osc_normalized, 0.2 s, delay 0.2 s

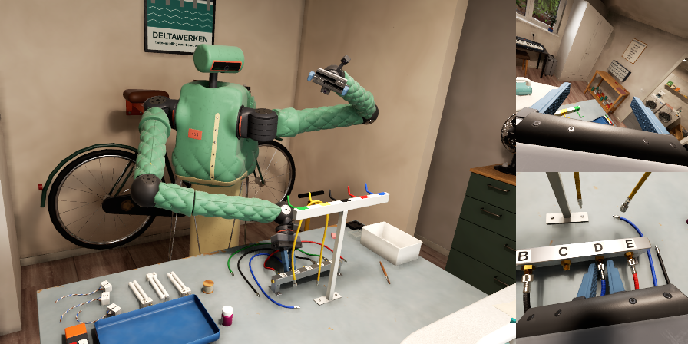R 548 457 44, 62 26 -74, 62 -74 26, 19. L 447 502 686, 99 -11 -7, -9 -95 29, 110. Camera 1735 473 784, -94 -13 -31, -16 98 8

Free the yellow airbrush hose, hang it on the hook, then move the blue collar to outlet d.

[-0.002, -0.003, 0.000, 0.258, 0.209, -0.011, 0.85, 0.000, -0.002, 0.001, 0.000, 0.000, 0.000, -1.00]
